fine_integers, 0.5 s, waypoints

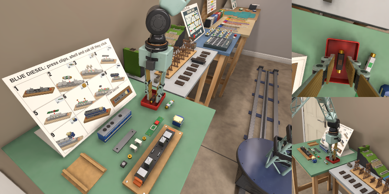R 494 -772 33, 0 0 -100, -11 99 0, 32. Camera 1024 -483 505, -66 -42 -62, -54 84 1
49364,-77185,3293,1797,-31361,-63,3241

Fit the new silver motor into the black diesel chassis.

48565,-71123,7140,-636,-31399,-47,3239
